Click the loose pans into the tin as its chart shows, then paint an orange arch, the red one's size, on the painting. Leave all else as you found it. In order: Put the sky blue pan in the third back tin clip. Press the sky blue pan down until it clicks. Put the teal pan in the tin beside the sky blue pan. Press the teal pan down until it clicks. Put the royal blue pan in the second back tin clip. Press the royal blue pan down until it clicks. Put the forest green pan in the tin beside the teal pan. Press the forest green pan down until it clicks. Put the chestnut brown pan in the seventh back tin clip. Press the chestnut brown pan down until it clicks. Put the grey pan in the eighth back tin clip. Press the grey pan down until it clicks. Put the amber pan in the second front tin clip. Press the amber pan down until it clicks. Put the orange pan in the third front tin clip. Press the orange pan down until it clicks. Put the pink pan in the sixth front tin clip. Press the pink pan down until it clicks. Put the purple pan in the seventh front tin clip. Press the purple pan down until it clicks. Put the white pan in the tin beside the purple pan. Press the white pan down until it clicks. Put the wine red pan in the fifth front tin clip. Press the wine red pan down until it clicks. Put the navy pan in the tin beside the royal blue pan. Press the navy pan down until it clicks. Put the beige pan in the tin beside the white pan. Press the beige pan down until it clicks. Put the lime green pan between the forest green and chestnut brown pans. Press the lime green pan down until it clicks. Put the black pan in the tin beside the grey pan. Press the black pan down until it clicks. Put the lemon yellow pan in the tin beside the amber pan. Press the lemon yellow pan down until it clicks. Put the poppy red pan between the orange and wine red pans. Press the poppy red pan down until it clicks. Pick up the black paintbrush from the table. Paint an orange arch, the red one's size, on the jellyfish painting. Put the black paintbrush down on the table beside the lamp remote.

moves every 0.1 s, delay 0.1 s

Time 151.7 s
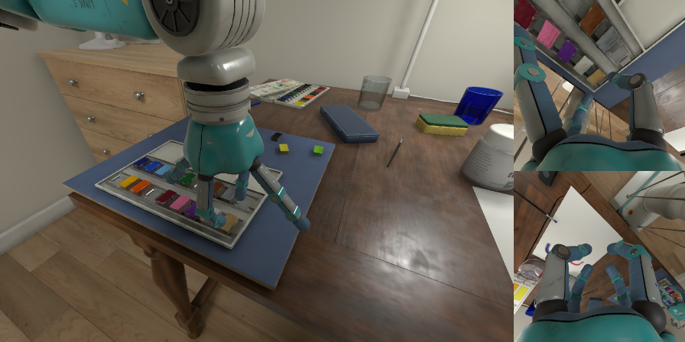C537 R590515252500600500412500548034t500476623i524500623m500524623r476500623e635461195 L492552305500600500540500592035t500525624i596500609m500476623r404500609e425492329 E529537

L535499543501497500500
L535499542501497500500
L535498542501497500500
L535498542501497500500
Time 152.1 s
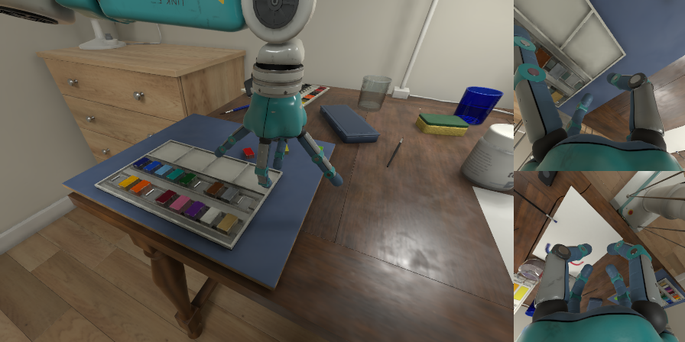C537 R590515252500600500412500548034t500476623i524500623m500524623r476500623e635461195 L508552326500600499536501593034t500523623i596500609m500476623r404500609e439490330 E529537

L535499542501497500500
L535500543501497500500
L534500542501497500500
L528500534
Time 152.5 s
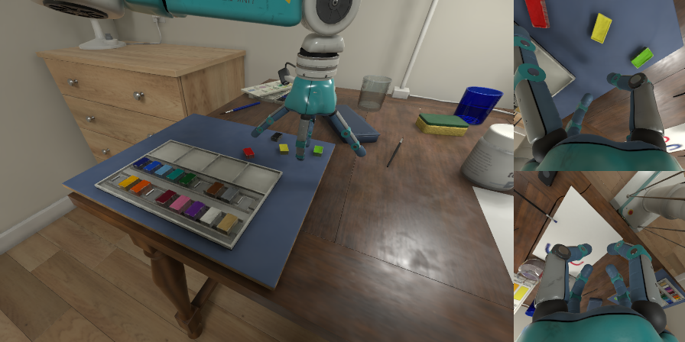C537 R590515252500600500412500548034t500476623i524500623m500524623r476500623e635461195 L523552344499600499532501595034t500523623i596500609m500476623r404500609e457489327 E529537

L520501524501498499500
L510500513
hold
L500499500501500500500
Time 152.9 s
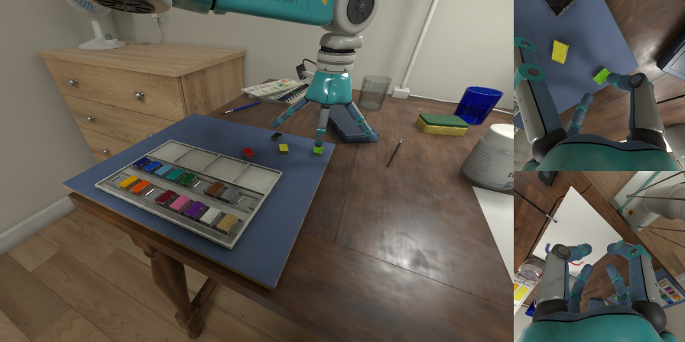C537 R590515252500600500412500548034t500476623i524500623m500524623r476500623e635461195 L531553353500600499529501596034t500523623i596500609m500476623r404500609e466488324 E529537

hold
hold
L499506500501499500500
L499513501
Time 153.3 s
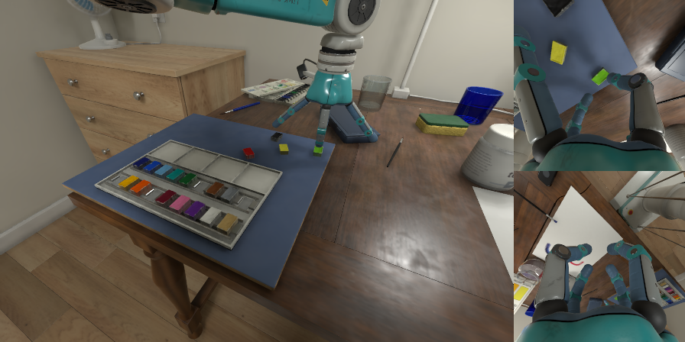C537 R590515252500600500412500548034t500476623i524500623m500524623r476500623e635461195 L531553353500600500529500596034t500523623i596500609m500476623r404500609e466488324 E529537

L499516500500499500500
L499514499500499500500t500496500m500504500
L499511499t500495500m500505500
L500507500m500505500
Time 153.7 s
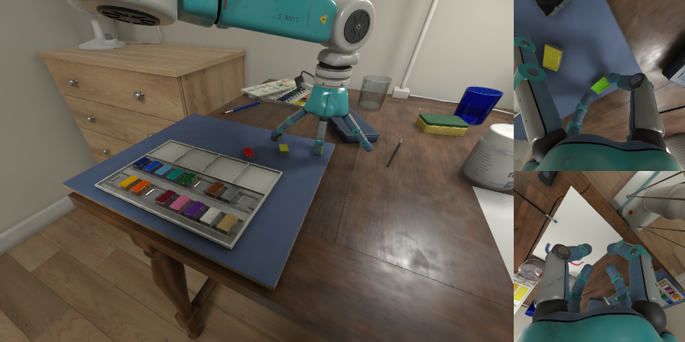C537 R590515252500600500412500548034t500476623i524500623m500524623r476500623e635461195 L530560353500600500528500596031t500522623i596500609m500478623r404500609e467492322 E529537

Lt500496500m500505500
L500500499t500497499i499500501m500505498
L500493499t500494497i496500504m500510496r502500502
L498485498t500492495i495500504m500513493r506500505
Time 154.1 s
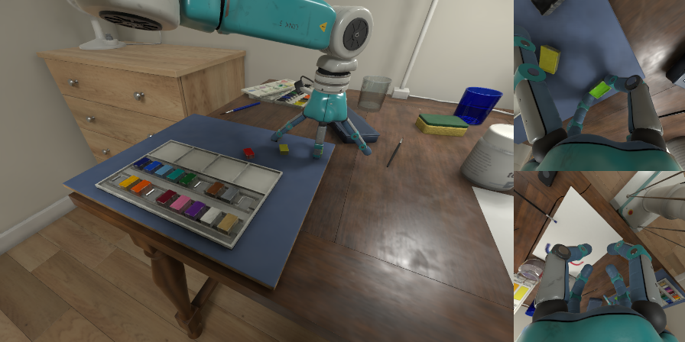C537 R590515252500600500412500548034t500476623i524500623m500524623r476500623e635462195 L530561353500600500528500596026t500519623i596500609m500480623r404500609e468491322 E529537

L487481493i495500504m500513494r507500505
L472485486500502500500t500491496i495500504m500513494r506500505
L458493479499503500500i495500504m500512495r505500504
L450498473499504500500i494500504r506500504
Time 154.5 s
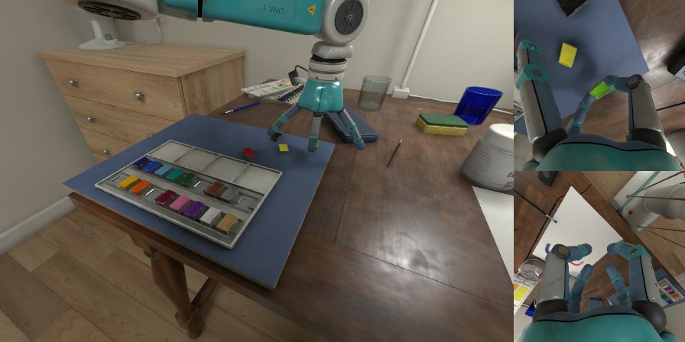C537 R590515252500600500412500548034t500476623i524500623m500524623r476500623e635461195 L523555350500600500530500596024t500519622i590500614m500481622r410500614e452489328 E529537

L447499471499504500500i494500504r505500503
L447499471499504500500
L447499472499504500500i495500503r504500502
L447499472499504500500r505500503
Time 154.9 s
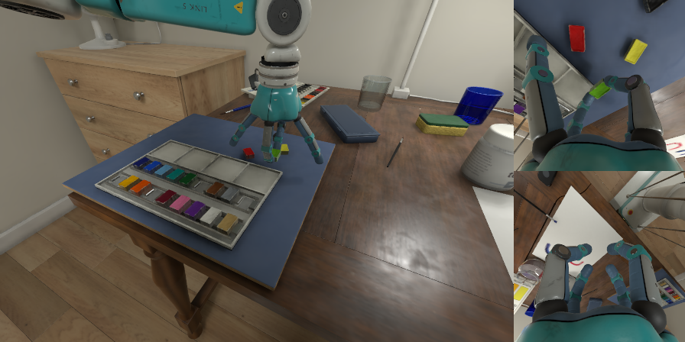C537 R590515252500600500412500548034t500476623i524500623m500524623r476500623e635462195 L500555338500600501535500594024t500518622i584500618m500481623r416500618e427489330 E529537

L447501472499504500500
L449503472499504500500i497500501r505500502
L460504478499503500500
L472503485499502500500
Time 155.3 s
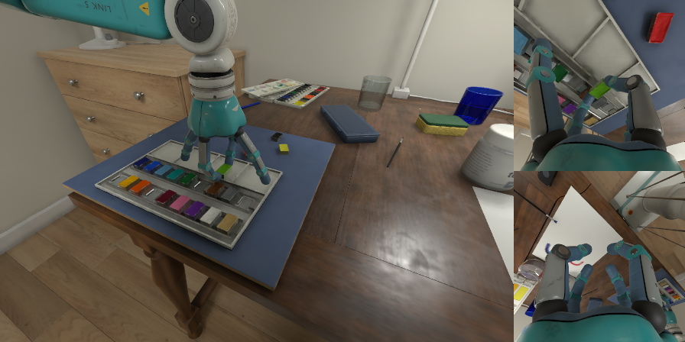C537 R590515252500600500412500548034t500476623i524500623m500524623r476500623e635462195 L479556326500600500540500591024t500518622i579500620m500481623r422500621e407487326 E529537

L486502492i497500501r502500501
L495500497
hold
hold
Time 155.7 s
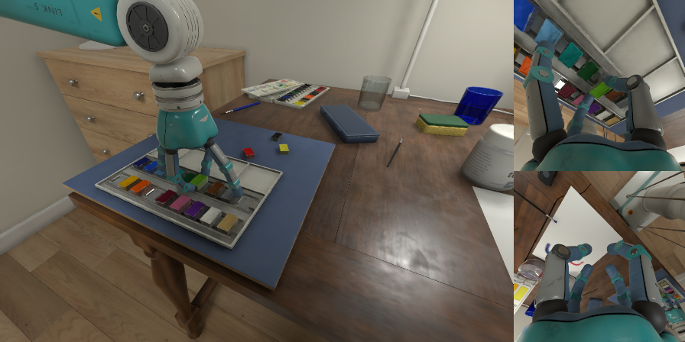C537 R590515252500600500412500548034t500476623i524500623m500524623r476500623e635461195 L473557323500600500542500591024t500518622i576500621m500481623r424500622e404486325 E529537

L501501501500501500500
L501503502500502500500
L500504502
L500504500t500493497m500510496
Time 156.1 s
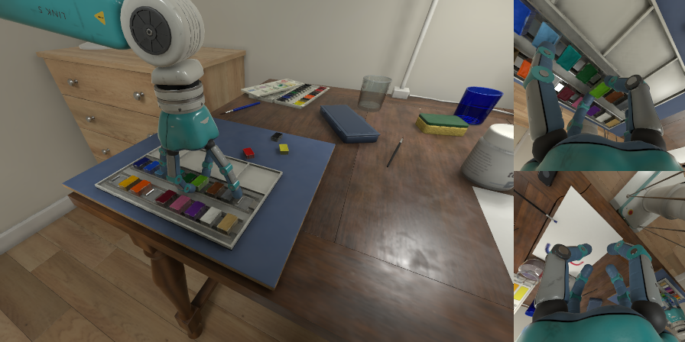C537 R590515252500600500412500548034t500476623i524500623m500524623r476500623e635462195 L473558324500600499543501590024t500518622i576500621m500481623r425500622e404487325 E529537

Lt500498499m500503499
Lt500501500m500499500
Lt500502500m500498500
L499501500t500503500m500498500
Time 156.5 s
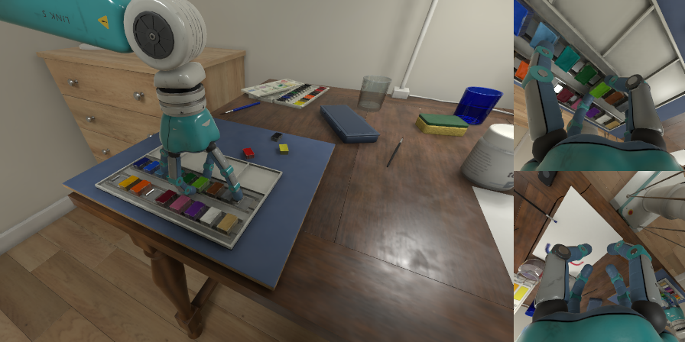C537 R590515252500600500412500548034t500476623i524500623m500524623r476500623e635462195 L474559324499600500543500590027t500520623i578500620m500479623r425500622e405487325 E529537

hold
hold
hold
L499499500i498500501
L499492500
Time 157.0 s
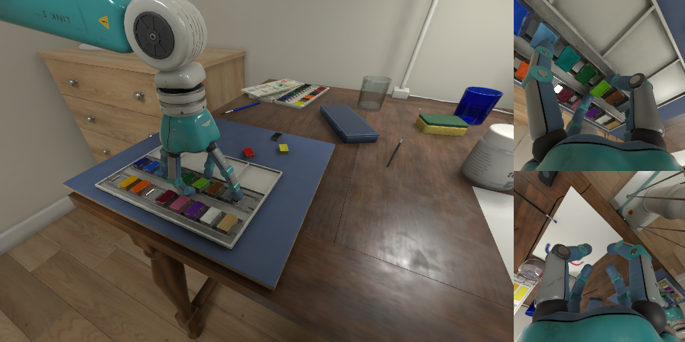C537 R590515252500600500412500548034t500476623i524500623m500524623r476500623e635462195 L474559324499600500543500590031t500522623i577500621m500478623r425500622e405487325 E529537

L500485502i498500501
L505488511i504500498m500499500r495500498
L510496518t500501500i512500494r488500494
L508501514500500500500i514500492r487500492
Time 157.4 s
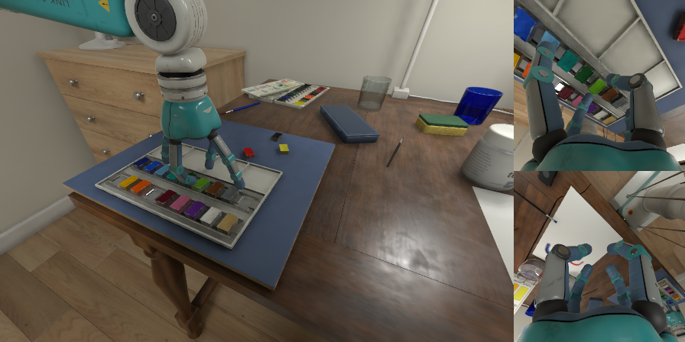C537 R590515252500600500412500548034t500476623i524500623m500524623r476500623e635462195 L475555327500600500543500590031t500522623i578500620m500478623r422500621e405485325 E529537

L503504505i511500493m500499500r490500493
L499505500i509500493r495500496e503499501
L499507499i507500494r495500496e502502500
L500508500e501505499
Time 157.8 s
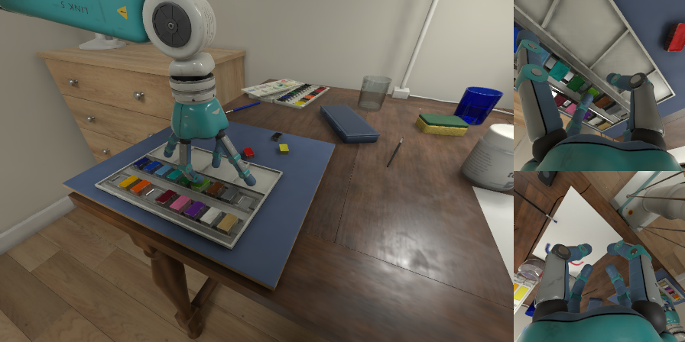C537 R590515252500600500412500548034t500476623i524500623m500524623r476500623e635462195 L476557330500600500543500590032t500523623i593500611m500477622r413500616e407486326 E529537

L500512499m500499501
Lm500497502
L500510500m500496504r496500497
Lm500494506
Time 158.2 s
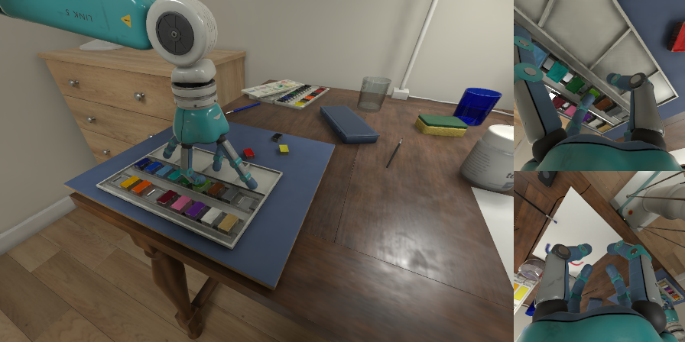C537 R590515252500600500412500548034t500476623i524500623m500524623r476500623e635462195 L476559330500600499543501590029t500523623i595500609m500480619r411500615e408487326 E529537

Lm500493507
L500507501m500491507r497500497
L500500501m500490508r497500497
L498493499m500488508r497500497
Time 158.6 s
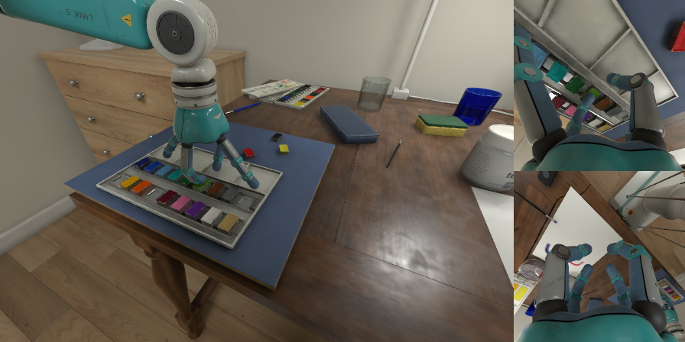C537 R590515252500600500412500548034t500476623i524500623m500524623r476500623e635462195 L477558330500600499543501590029t500523623i595500609m500480621r408500613e408486326 E529537

L493490488m500488506r496500496
L489492478
L492501482
L498509493m500502498
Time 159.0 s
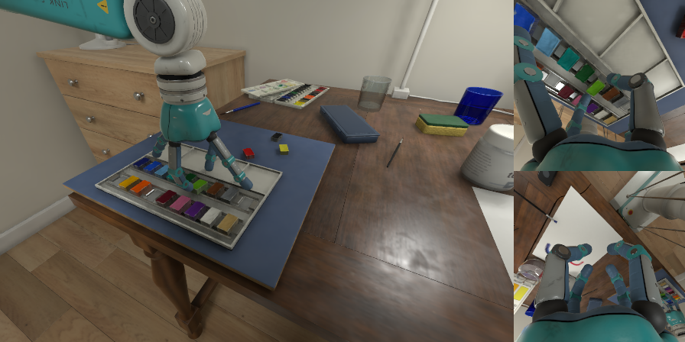C537 R590515252500600500412500548034t500476623i524500623m500524623r476500623e635462195 L474556324500600500543500590040t500523623i595500609m500469627r408500613e404485325 E529537

L501508501i501500500m500506497r495500496
L500503502m500506497
L501499502m500504498
L501499503
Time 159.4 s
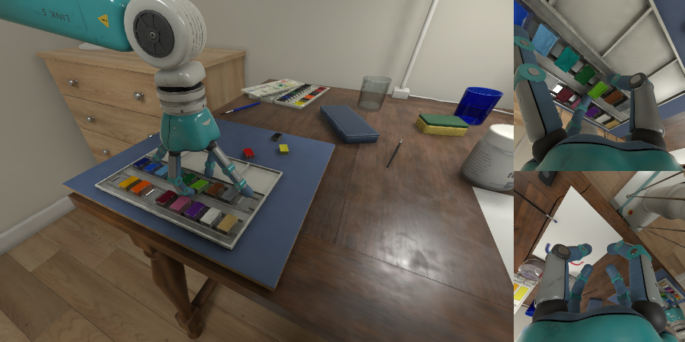C537 R590515252500600500412500548034t500476623i524500623m500524623r476500623e635462195 L474559324500600500543500590034t500523623i597500608m500475624r405500610e405487325 E529537

hold
hold
L499498498
L499497496
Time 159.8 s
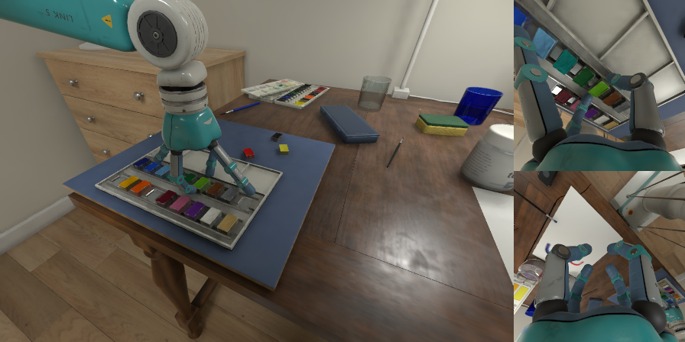C537 R590515252500600500412500548034t500476623i524500623m500524623r476500623e635462195 L474559325500600500543500590033t500523623i596500608m500476623r404500609e405487325 E529537

L499492497
L500487501
L504489510
L509496518
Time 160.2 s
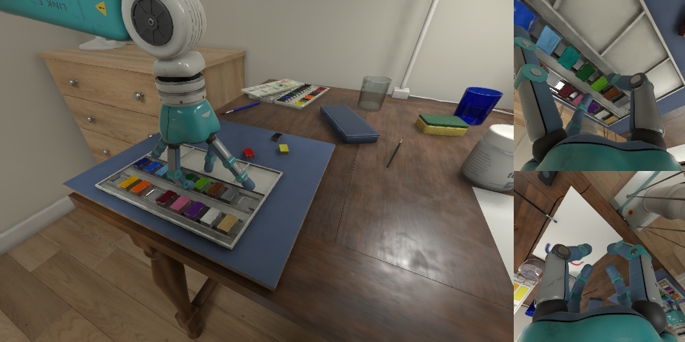C537 R590515252500600500412500548034t500476623i524500623m500524623r476500623e635462195 L475555326500600500543500590033t500523623i596500608m500476623r404500609e405485325 E529537

L507502514
L502505505
L499506500
L500507499
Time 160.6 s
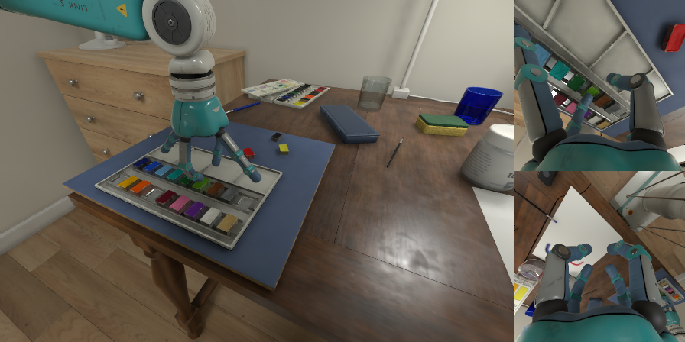C537 R590515252500600500412500548034t500476623i524500623m500524623r476500623e635462195 L476557330500600500543500590033t500523623i596500608m500476623r404500609e407486326 E529537

L500509499
L500512499
L500511500m500498502
hold
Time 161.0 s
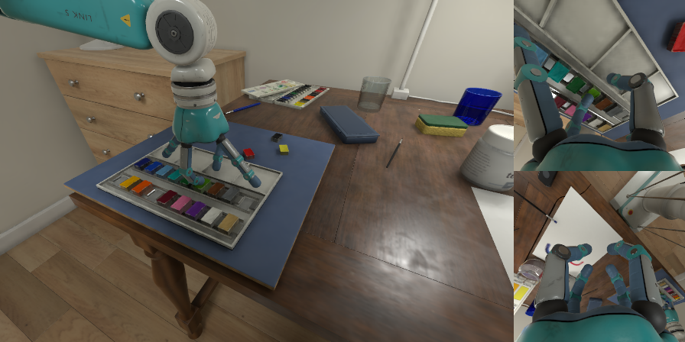C537 R590515252500600500412500548034t500476623i524500623m500524623r476500623e635462195 L476559330499600499543501590031t500523623i596500608m500479620r404500609e408487326 E529537

Lm500497505
Lm500496505
L501507501m500496506
L501500501m500495506
L500492501m500495506
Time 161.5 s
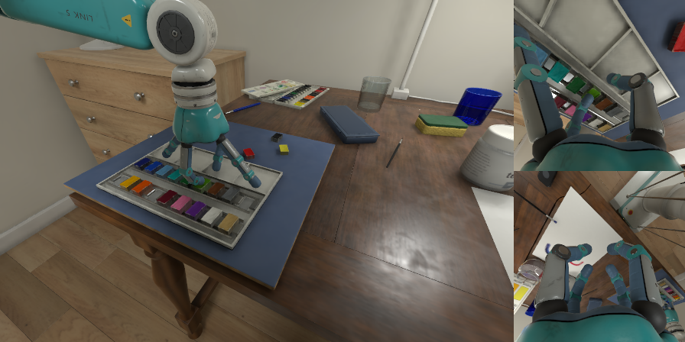C537 R590515252500600500412500548034t500476623i524500623m500524623r476500623e635462195 L476558330499600499543502590032t500523623i596500608m500478621r404500609e408487326 E529537

L500487500m500495505
L501482501m500497502
L509486511501501500500m500502498e509492505
L519492523501502500500m500503497e520495508
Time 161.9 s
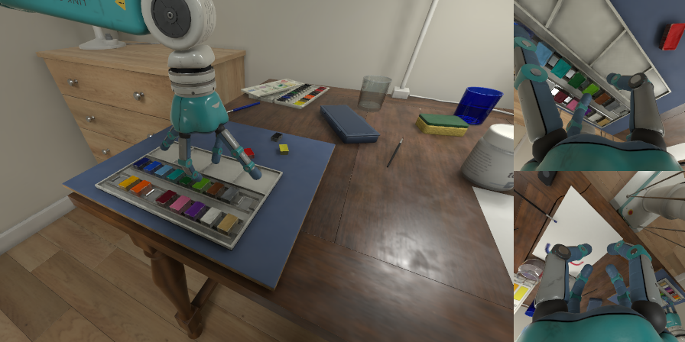C537 R590515252500600500412500548034t500476623i524500623m500524623r476500623e635462195 L477553330500600500543501590037t500523623i596500608m500473626r404500609e408484327 E529537

L529496534500503500500
L535498541500503500500
L537498544501503500500
L538499544501503500500
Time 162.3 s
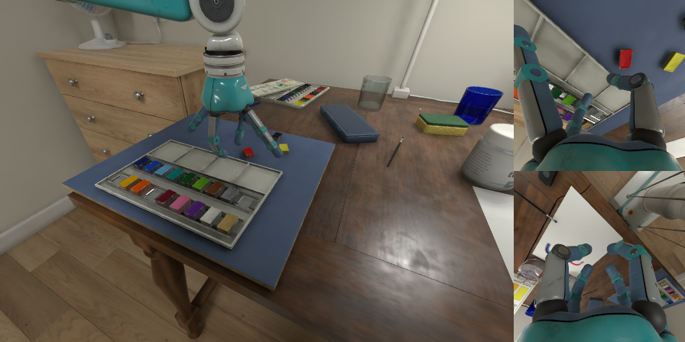C537 R590515252500600500412500548034t500476623i524500623m500524623r476500623e635461195 L490552346500600499547501588034t500523623i596500608m500476624r404500609e424485331 E529537

L538500545501503500500
L536501543501503500500
L529501534502503500500
L520501524
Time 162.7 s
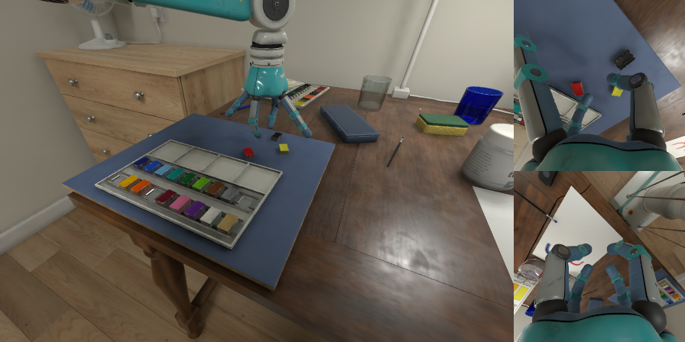C537 R590515252500600500412500548034t500476623i524500623m500524623r476500623e635461195 L505552365500600499551501586034t500523623i596500608m500476624r404500609e446486330 E529537

L509500512501501500500
hold
L500499500
hold
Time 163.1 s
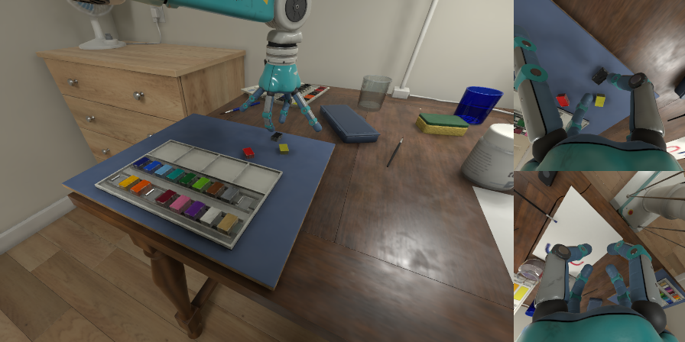C537 R590515252500600500412500548034t500476623i524500623m500524623r476500623e635461195 L509553369500600499552501585034t500523623i596500608m500476624r404500609e451486329 E529537

hold
L499506500
L499512501
L499515500
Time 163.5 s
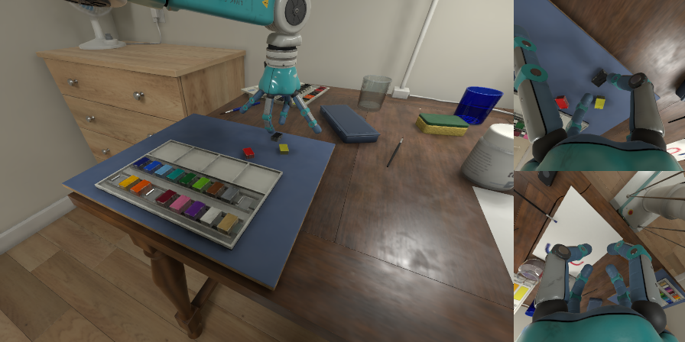C537 R590515252500600500412500548034t500476623i524500623m500524623r476500623e635461195 L509556370500600499552501585034t500523623i596500608m500476624r404500609e452487329 E529537

L500513500t500497501m500505500
L500510499t500496501m500506500
L500507499t500496500m500506499
L499504499500499500500t500498499m500503499
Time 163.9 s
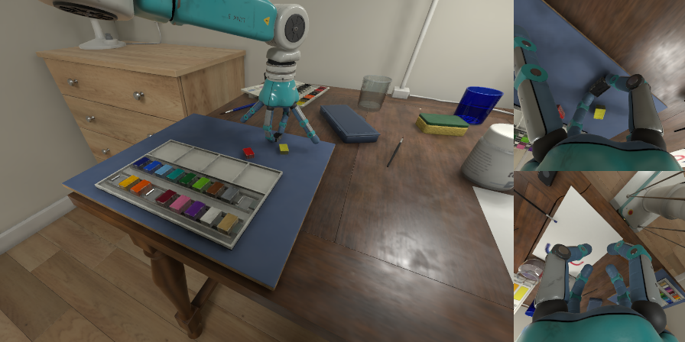C537 R590515252500600500412500548034t500476623i524500623m500524623r476500623e635461195 L509561370500600500552501585027t500520624i596500608m500480624r404500609e453490328 E529537

L499500500t500495498i499500501m500507497r501500500
L499493500t500492496i496500503m500512495r503500503
L499484498t500490496i494500505m500514494r506500505
L496481486r506500505
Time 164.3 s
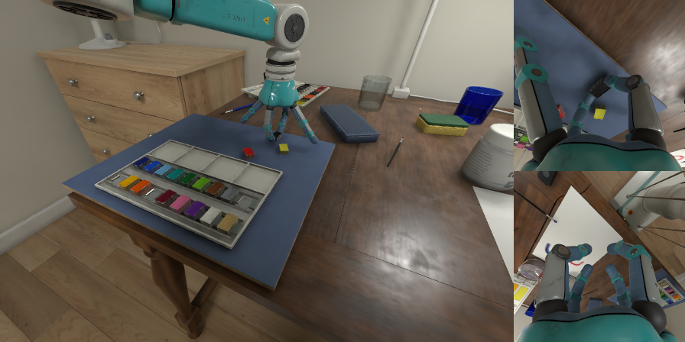C537 R590515252500600500412500548034t500476623i524500623m500524623r476500623e635461195 L509558369500600499551501586024t500519623i593500611m500481623r407500612e452488328 E529537

L492485473500499500500i495500504r506500505
L487492461500497500500i495500504r505500504
L485497452500497499500i494500504
L484499448499497499500i494500504r503500502
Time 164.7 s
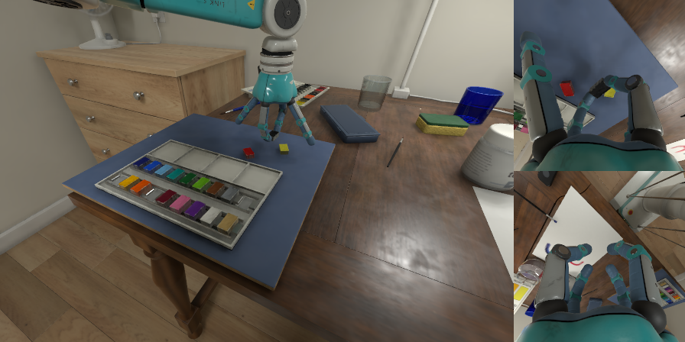C537 R590515252500600500412500548034t500476623i524500623m500524623r476500623e635461195 L505554354500600501549500587024t500519623i587500616m500481623r413500616e438487331 E529537

L484499447499497500500
L485499448499497500500i496500503
L485499448499497500500
L485501448
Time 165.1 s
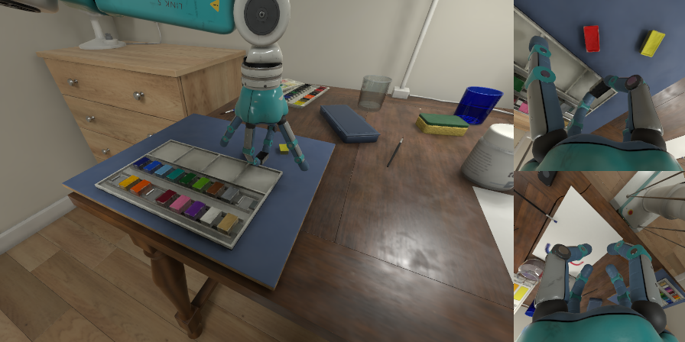C537 R590515252500600500412500548034t500476623i524500623m500524623r476500623e635461195 L498555332500600500545500589024t500519623i583500619m500481623r417500619e428488330 E529537

L485502450499498500500i502500499
L488503460499497500500
L492503473
L496502485
